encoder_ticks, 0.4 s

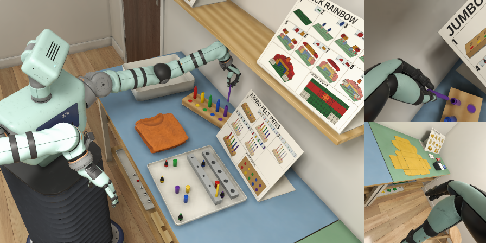R joints 139 71 -104 115 -110 81 -131, 478 -144 1187, 0 0 -100, 100 0 0, 81, tips 13 -10 103, 18 89 104, 3 90 105. L joints 38 72 31 42 68 -103 37, 406 767 1018, -2 -20 -98, -62 -76 17, 0, tips 12 -31 106, 18 -46 105, 4 -41 102. Torso joints 246. Base. Camera 1005 -553 2064, -41 62 -67, 81 58 5
3625,2853,867,3353,799,2967,554,81,13,-10,103,18,89,104,3,90,105,2476,2872,2398,2525,2824,876,2464,0,12,-31,106,18,-46,105,4,-41,102,246,0,0,2048

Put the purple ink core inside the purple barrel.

3625,2853,867,3353,799,2967,554,81,13,-10,103,18,89,104,3,90,105,2445,2858,2412,2554,2829,877,2475,0,11,-37,104,18,-42,103,4,-39,100,246,0,0,2048
